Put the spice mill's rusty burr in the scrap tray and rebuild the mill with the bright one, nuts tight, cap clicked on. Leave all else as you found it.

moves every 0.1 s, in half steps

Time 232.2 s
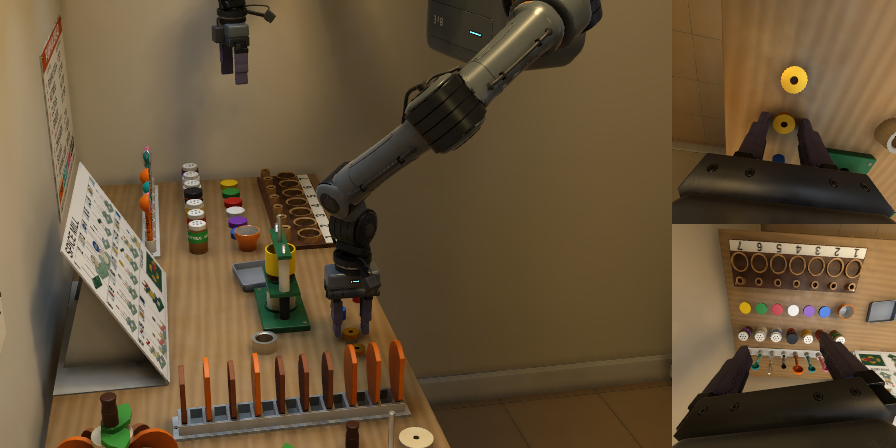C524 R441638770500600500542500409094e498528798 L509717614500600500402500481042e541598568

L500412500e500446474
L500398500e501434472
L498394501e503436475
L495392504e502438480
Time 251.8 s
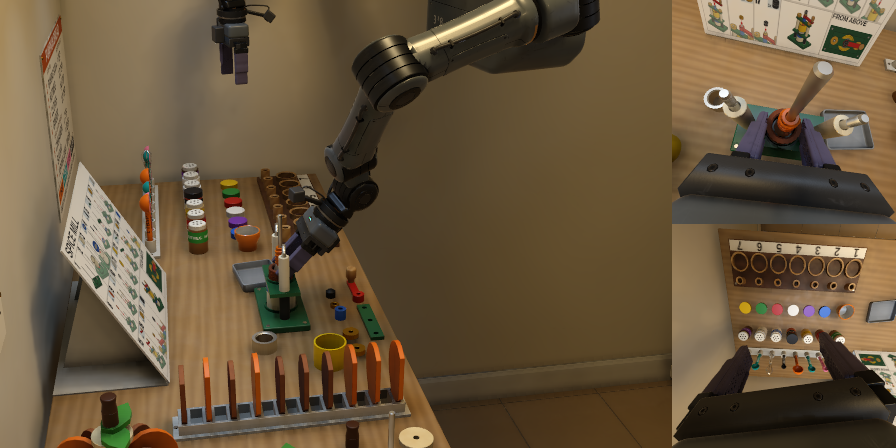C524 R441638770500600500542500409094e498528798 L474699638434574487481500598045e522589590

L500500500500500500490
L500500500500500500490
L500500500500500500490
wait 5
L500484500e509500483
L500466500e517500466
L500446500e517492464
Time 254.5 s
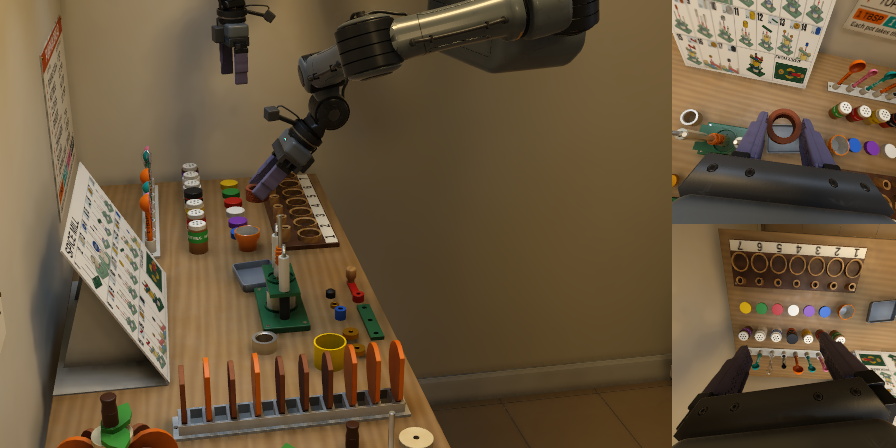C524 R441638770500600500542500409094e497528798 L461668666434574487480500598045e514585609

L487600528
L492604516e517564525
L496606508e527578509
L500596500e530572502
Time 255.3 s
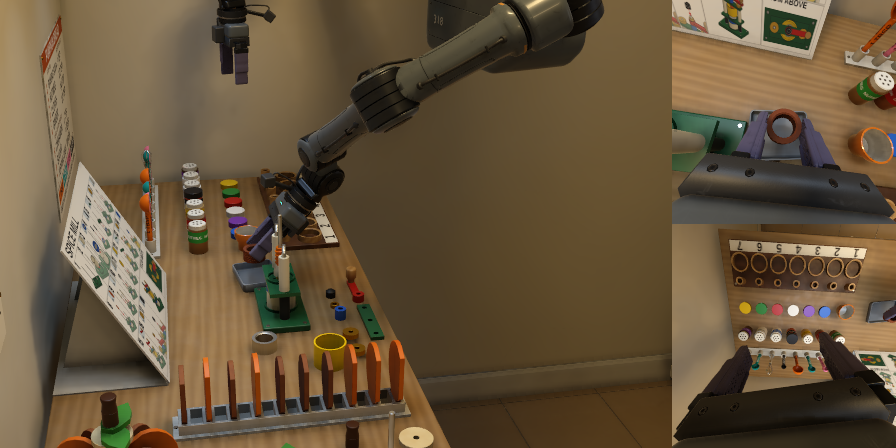C524 R441638770500600500542500409094e497528798 L458705672434574487481500598045e522608617

hold
hold
hold
L500514500e506512501
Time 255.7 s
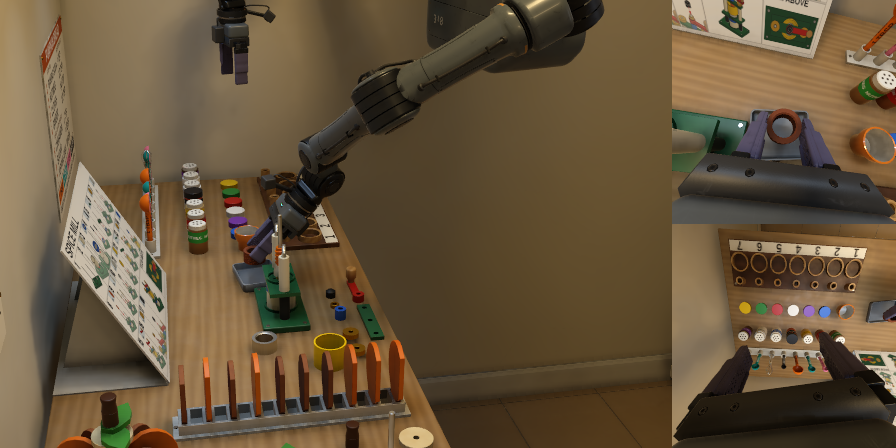C524 R441638770500600500542500409094e497528798 L459706672434574487481500598045e522608617

L499530498e515526503
L502540499e519532508
L500542500e519530511
L500532500
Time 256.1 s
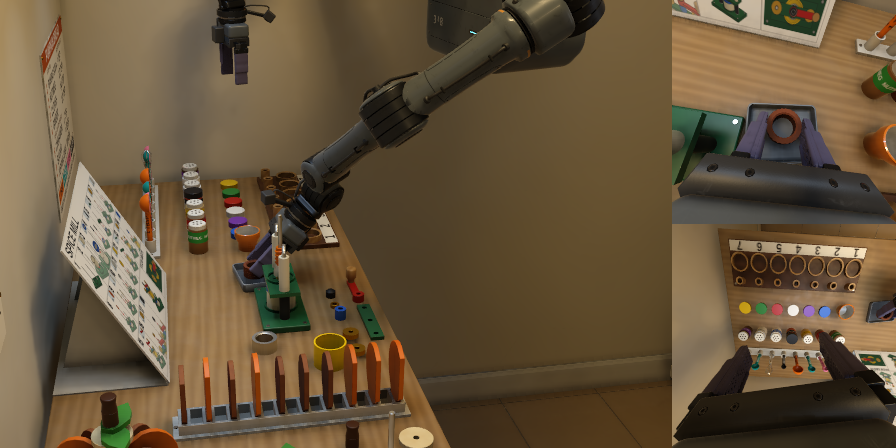C524 R441638770500600500542500409094e498528798 L459715672434574487481500598045e526614619

L502518499500500500510
L499506498500500500506
L500502500
L500500500
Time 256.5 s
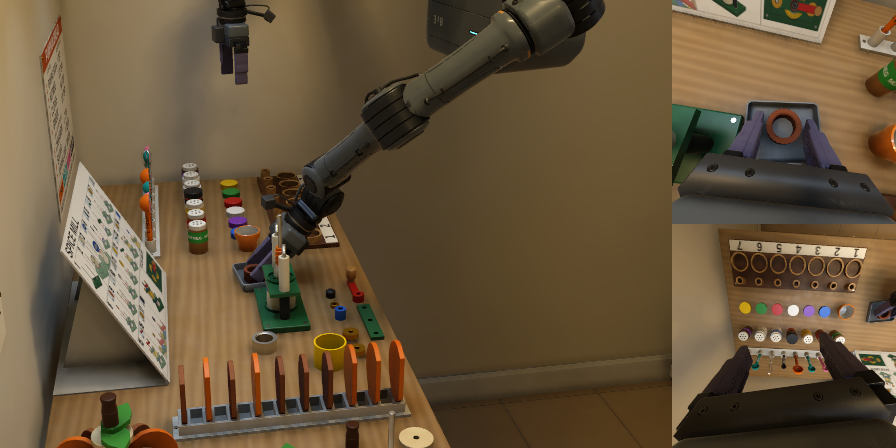C524 R441638770500600500542500409094e498528798 L458716671434574487481500598054e526616620

hold
hold
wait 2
L500484500
L500464500500502500500
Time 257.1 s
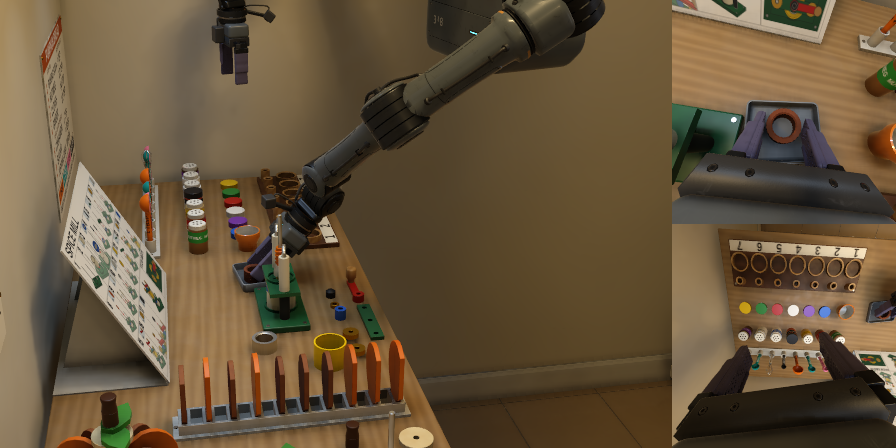C524 R441638770500600500542500409094e498528798 L459715672434574487481500598051e526615619

L500436500500508500500
L498412501500516500500
L499400498500520500500
L501396494500522500500
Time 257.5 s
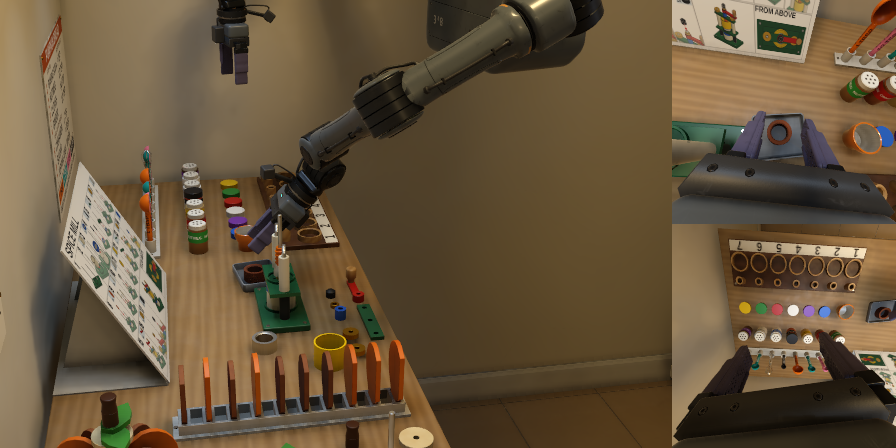C524 R441638769500600500542500409094e498528798 L459697672433574494491500600051e522606607

L501396484500524500500
L502400470500524500506
L506410452499524498500
L509420437499524498500
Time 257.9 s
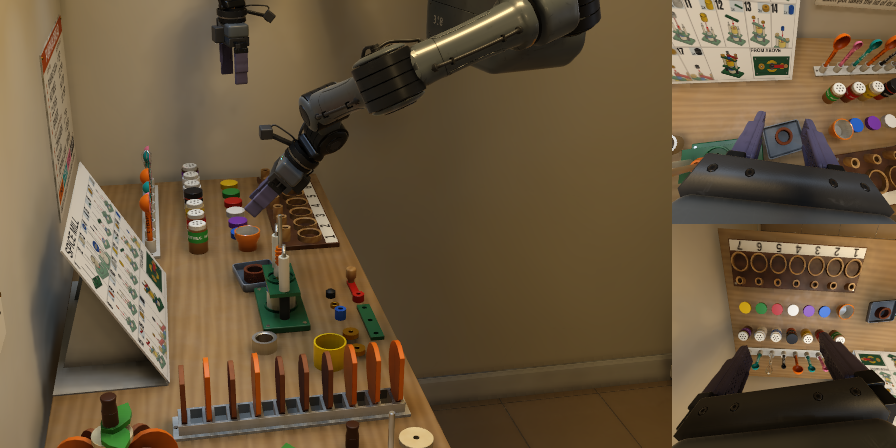C524 R441638770500600500542500409094e498528798 L460675665433574506510500600051e522590590

L510436421500524500500
L511454410500524500500
L513474403500522500500
L513486399500524500500
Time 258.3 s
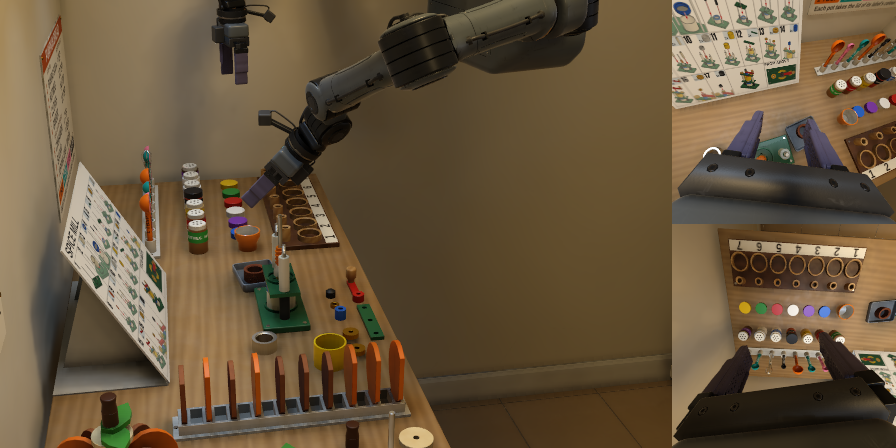C524 R441638769500600500542500409094e498528798 L462664646435574518527501596057e532576569

L514498398502524499500
L514508398502524499500
L514524401500524500500
L513538406500522500500e563516461
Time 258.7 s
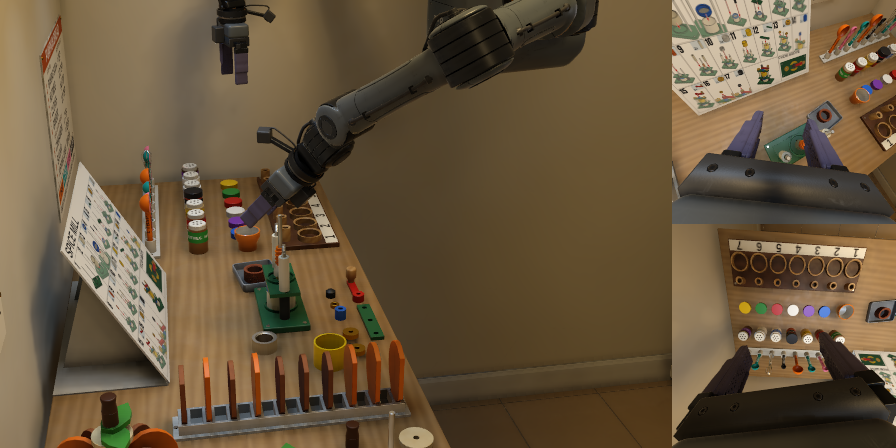C524 R441638769500600500542500409094e498528798 L465666623440574530545500590057e549572555

L512556415500522500500e549532475
L510572429500524500500e531542488
L508584445500524500500e516554501
L508596461500524500500e495556514
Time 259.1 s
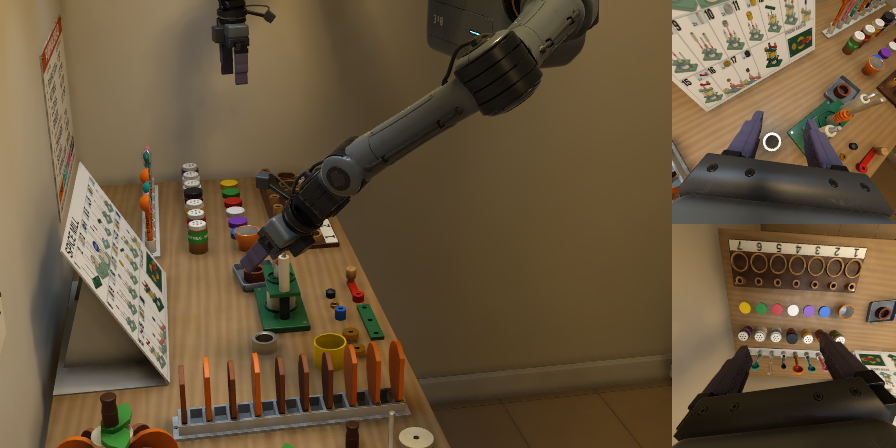C524 R441638769500600500542500409094e498528798 L467681607446574540560500580057e556581551

L506602478500524500500e478556527
L504602489500522500500e470560536
L503592498500518500500e469556539
L503574500498514501500
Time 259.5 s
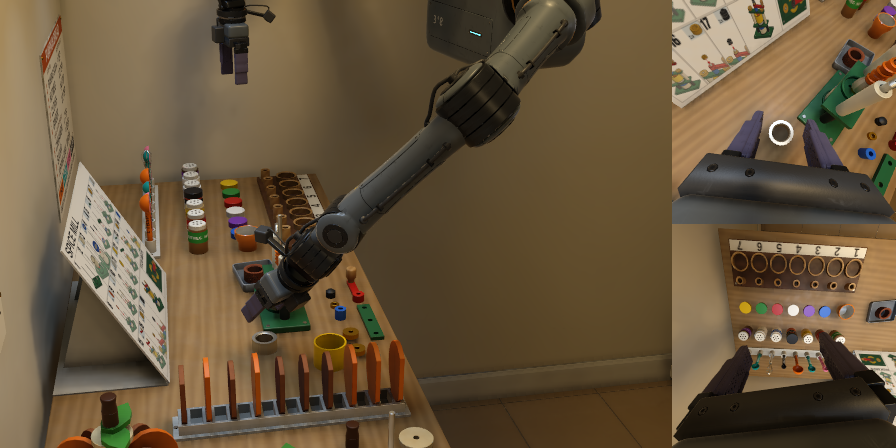C524 R441638770500600500542500409094e498528798 L469703604454574549573500569057e550594559

L500546500498508501500
L502524499
hold
L500502500500500500500
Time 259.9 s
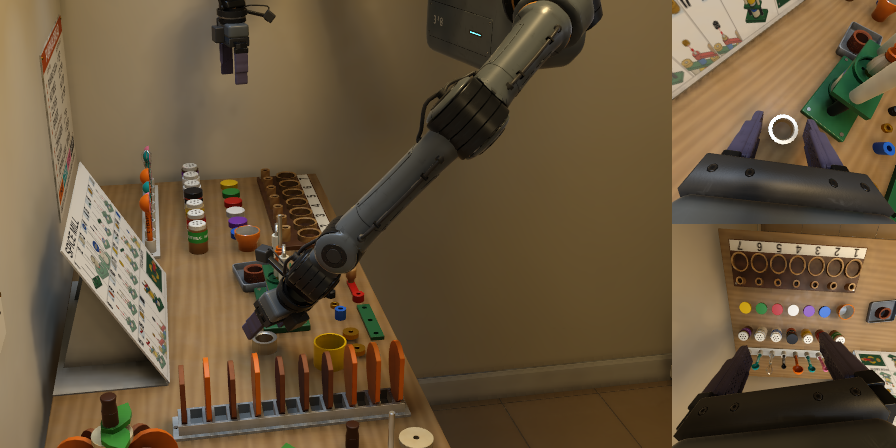C524 R441638769500600500542500409094e498528798 L469710604456574550575500566057e549599562

hold
hold
L501510502
L504520502
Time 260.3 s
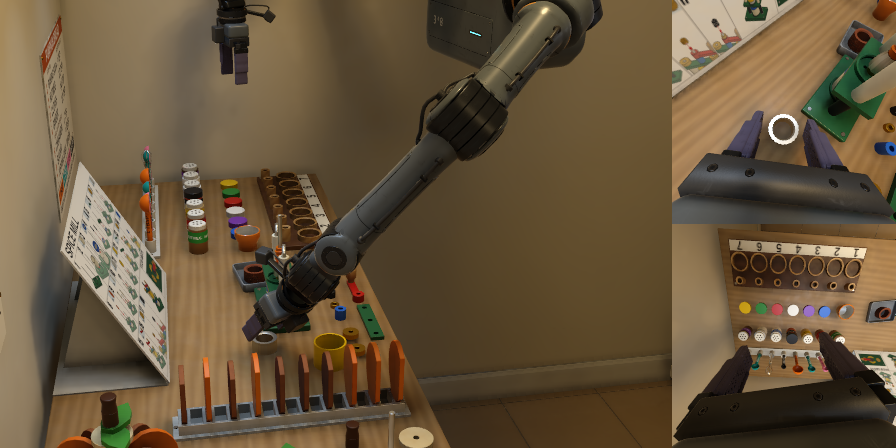C524 R441638769500600500542500409094e498528798 L469711604456574550575500566057e548599563

L502528503
L501532502
L500524500
L500512500
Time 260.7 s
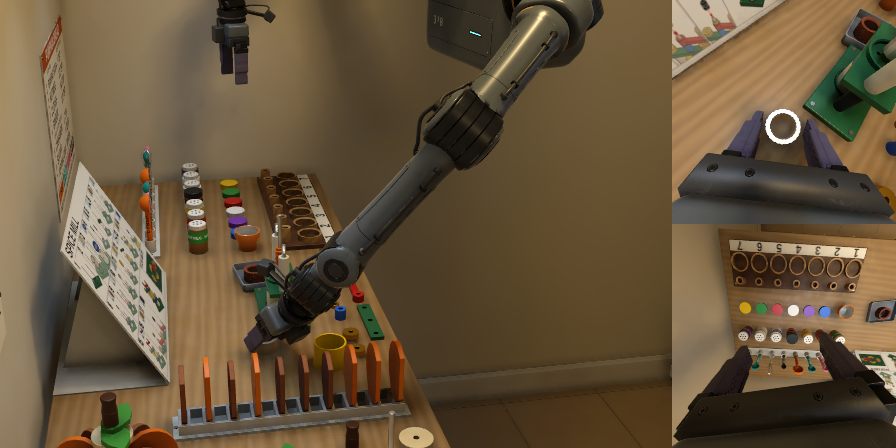C524 R441638770500600500542500409094e498528798 L469717604456574550575500566057e548604566

L499504498
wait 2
L500500500500500500460
L500500500500500500460
L500500500500500500460
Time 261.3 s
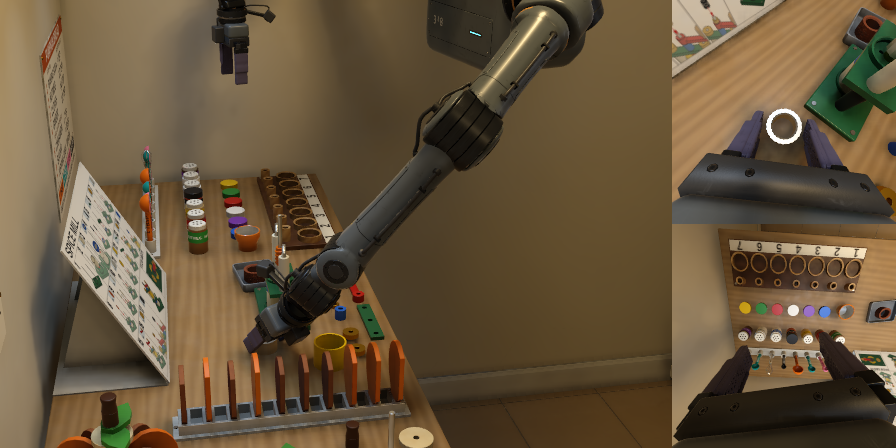C524 R441638770500600500542500409094e498528798 L469717604456574550575500566057e548605567

hold
L502500499500500500460
L502500499500500500490
L500500500500500500490
L500500500500500500490
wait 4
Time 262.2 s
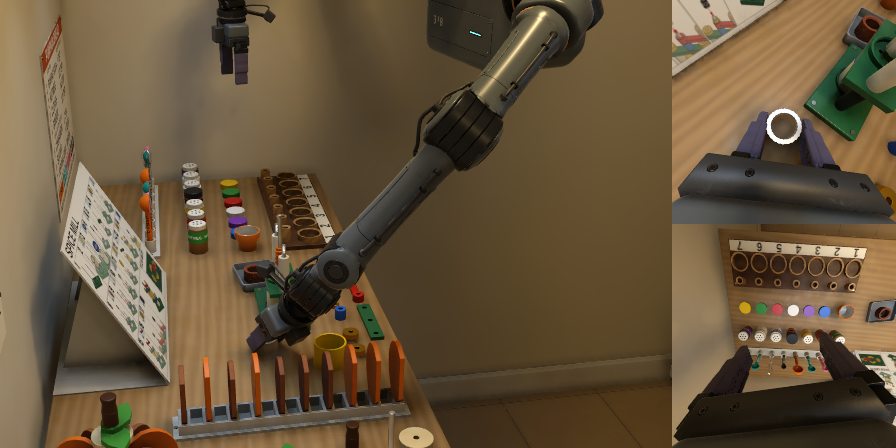C524 R441638770500600500542500409094e498528798 L469717604456574550575500566045e548605566

L500486500
L500470500500498500500
L496444495500488500500
L496420498500478500500
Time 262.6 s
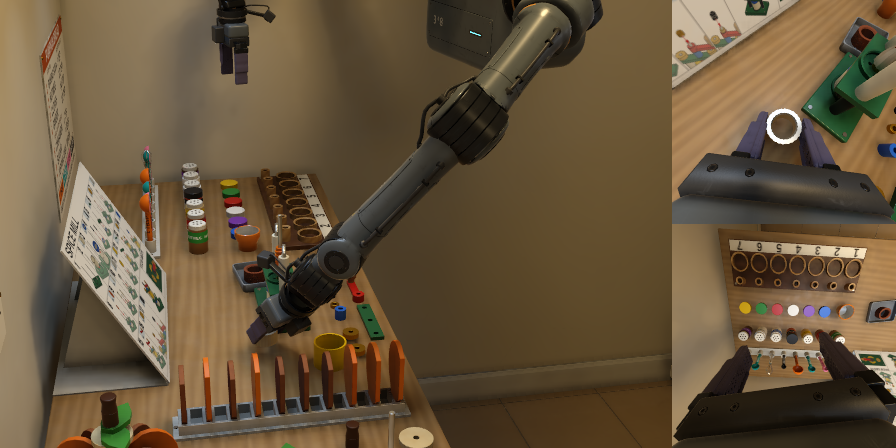C524 R441638770500600500542500409094e498528798 L469711604454574548572500569045e550600562

L495406496500470500500
L496402495500468500500
L499400498500466500500
L498400504503466500500e531450471
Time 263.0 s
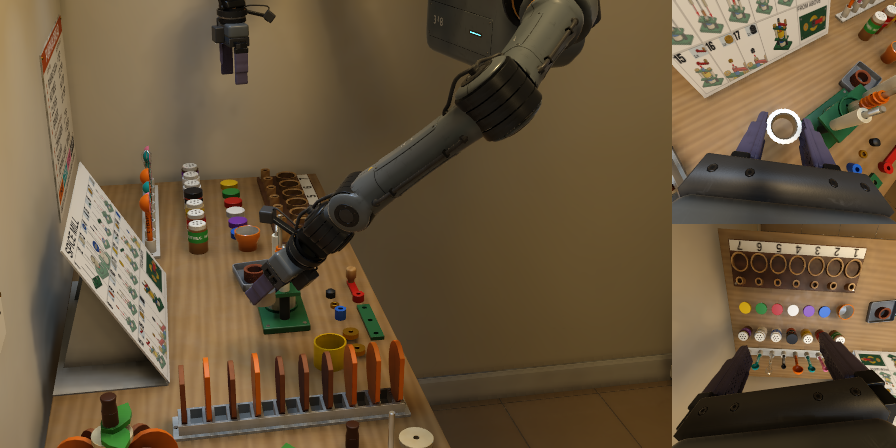C524 R441638770500600500542500409094e498528798 L468692603445575537556501583045e558587552

L500402513503468500500
L502406522500468500500
L505412536500466500500
L507420551500466500500
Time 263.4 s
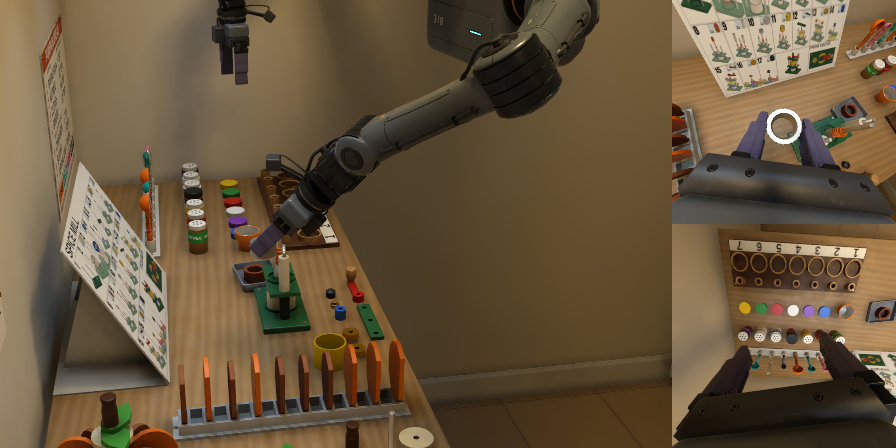C524 R441638769500600500542500409094e497528798 L469668608436574520530500595045e562579548

L510436565500466500500
L512450577500466500500e431490536
L515468587500466500500
L515482587500468500500
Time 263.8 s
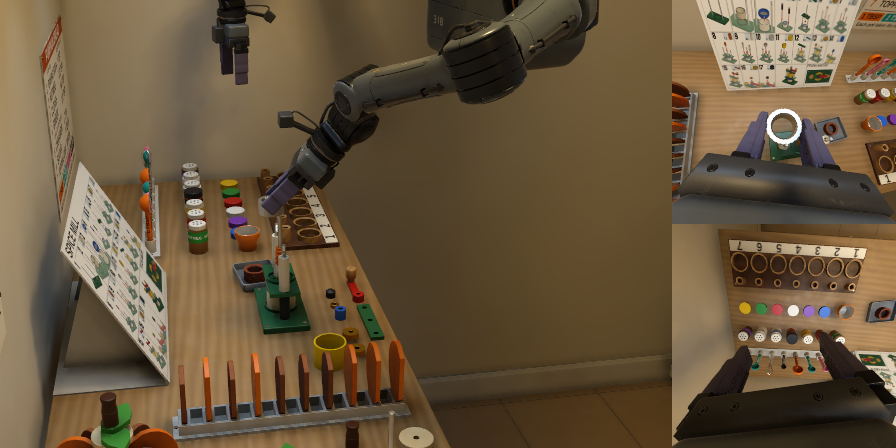C524 R441638769500600500542500409094e498528798 L472657622433574505507500600045e549577555

L513498579500472500500
L511510563499476498500
L506528541499480498500
L503540520500484500500
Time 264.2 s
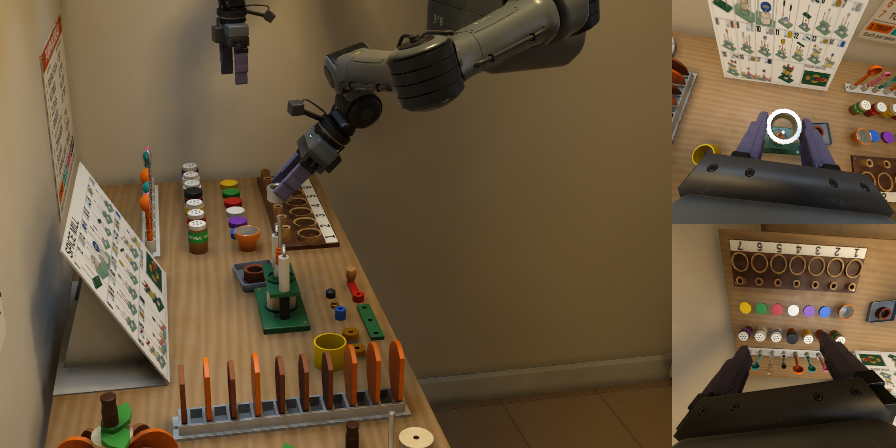C524 R441638770500600500542500409094e497528798 L474658637433574490485500599045e532585572

L503534508502490499500
L501520502
L500508500
hold
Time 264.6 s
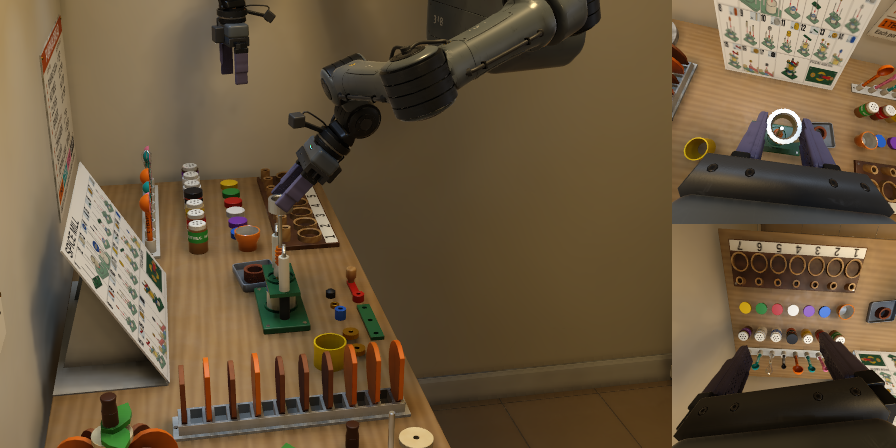C524 R441638769500600500542500409094e498528798 L475663638434574488481500598045e531589574

hold
hold
L499510498
L499522498e500498500
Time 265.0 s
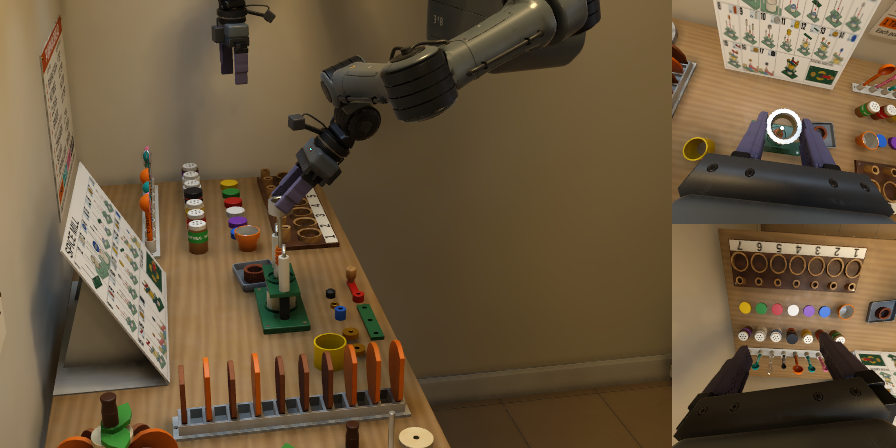C524 R441638770500600500542500409094e498528798 L475665638434574487481500598045e532589574

L499540498e501500504
L498556501e500506503
L500566500e496504508
L500566500
